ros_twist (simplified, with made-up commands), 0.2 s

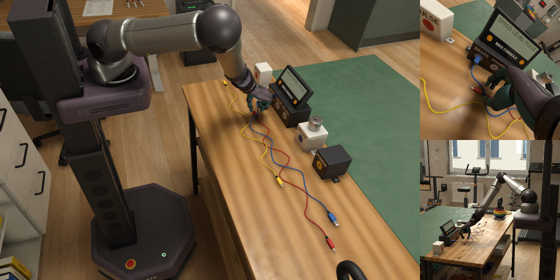R 552 2 51, -1 7 -100, 100 -6 -1, 24, tips 15 28 124, 24 66 125, 6 66 125, -10 40 66, -21 39 59. Base. Camera 103 -832 816, 21 67 -71, 96 -29 1

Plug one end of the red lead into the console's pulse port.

twist: {linear: {x: 0.010, y: 0.022, z: -0.084}, angular: {x: -0.02, y: -0.04, z: 0.12}}
gripper: {position: 0.024}
thumb: {thumb_x: 0.000, thumb_y: 0.000, thumb_z: 0.000}
index: {index_x: 0.000, index_y: 0.000, index_z: 0.000}
middle: {middle_x: 0.000, middle_y: 0.000, middle_z: 0.000}
ring: {ring_x: 0.000, ring_y: 0.000, ring_z: 0.000}
little: {little_x: 0.000, little_y: 0.000, little_z: 0.000}
cmd_vel: {linear: {x: 0.000, y: 0.000}, angular: {z: 0.00}}
